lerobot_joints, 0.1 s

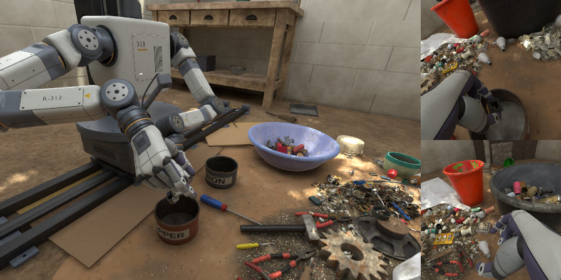R joints 22 70 -30 125 25 -64 119, 556 -335 317, 53 41 -74, 61 -79 0, 40, tips 15 9 125, 15 84 125, 6 44 74, -10 40 66, -22 39 60. L joints 43 -4 -83 90 10 -70 71, 417 -233 140, -3 -22 -98, -91 40 -7, 11, tips 14 -28 124, 15 -63 125, 6 -45 62, -10 -43 56, -22 -41 51. Torso joints 40. Base. Camera 764 -627 577, -45 79 -42, 86 51 5
{"right_j1.pos": 22.1, "right_j2.pos": 70.3, "right_j3.pos": -30.4, "right_j4.pos": 124.8, "right_j5.pos": 25.0, "right_j6.pos": -64.5, "right_j7.pos": 118.7, "right_grip.pos": 41, "right_thumb_x.pos": 15.2, "right_thumb_y.pos": 9.3, "right_thumb_z.pos": 124.6, "right_index_x.pos": 15.0, "right_index_y.pos": 84.4, "right_index_z.pos": 125.3, "right_middle_x.pos": 6.0, "right_middle_y.pos": 43.8, "right_middle_z.pos": 73.9, "right_ring_x.pos": -9.9, "right_ring_y.pos": 40.1, "right_ring_z.pos": 66.0, "right_little_x.pos": -21.8, "right_little_y.pos": 38.7, "right_little_z.pos": 59.6, "left_j1.pos": 43.0, "left_j2.pos": -3.7, "left_j3.pos": -82.9, "left_j4.pos": 89.6, "left_j5.pos": 9.9, "left_j6.pos": -69.7, "left_j7.pos": 70.8, "left_grip.pos": 12, "left_thumb_x.pos": 14.1, "left_thumb_y.pos": -27.6, "left_thumb_z.pos": 124.3, "left_index_x.pos": 15.2, "left_index_y.pos": -62.9, "left_index_z.pos": 125.3, "left_middle_x.pos": 6.4, "left_middle_y.pos": -44.9, "left_middle_z.pos": 62.5, "left_ring_x.pos": -9.8, "left_ring_y.pos": -43.0, "left_ring_z.pos": 55.7, "left_little_x.pos": -21.7, "left_little_y.pos": -41.4, "left_little_z.pos": 51.2, "t1.pos": 39.9, "forward.pos": 0.0, "left.pos": 0.0, "turn_left.pos": 0.0}

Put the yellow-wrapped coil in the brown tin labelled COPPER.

{"right_j1.pos": 22.1, "right_j2.pos": 70.3, "right_j3.pos": -30.4, "right_j4.pos": 124.8, "right_j5.pos": 25.1, "right_j6.pos": -64.4, "right_j7.pos": 118.7, "right_grip.pos": 41, "right_thumb_x.pos": 14.6, "right_thumb_y.pos": 9.8, "right_thumb_z.pos": 124.6, "right_index_x.pos": 15.0, "right_index_y.pos": 84.6, "right_index_z.pos": 125.3, "right_middle_x.pos": 6.0, "right_middle_y.pos": 43.8, "right_middle_z.pos": 74.0, "right_ring_x.pos": -9.9, "right_ring_y.pos": 40.0, "right_ring_z.pos": 65.9, "right_little_x.pos": -21.5, "right_little_y.pos": 38.6, "right_little_z.pos": 59.6, "left_j1.pos": 43.9, "left_j2.pos": -4.3, "left_j3.pos": -84.9, "left_j4.pos": 87.2, "left_j5.pos": 10.1, "left_j6.pos": -67.6, "left_j7.pos": 72.7, "left_grip.pos": 0, "left_thumb_x.pos": 17.8, "left_thumb_y.pos": -59.5, "left_thumb_z.pos": 111.4, "left_index_x.pos": 21.0, "left_index_y.pos": -32.8, "left_index_z.pos": 111.3, "left_middle_x.pos": 6.3, "left_middle_y.pos": -45.0, "left_middle_z.pos": 62.5, "left_ring_x.pos": -10.0, "left_ring_y.pos": -42.4, "left_ring_z.pos": 56.0, "left_little_x.pos": -21.0, "left_little_y.pos": -40.5, "left_little_z.pos": 52.0, "t1.pos": 39.8, "forward.pos": 0.0, "left.pos": 0.0, "turn_left.pos": 0.0}
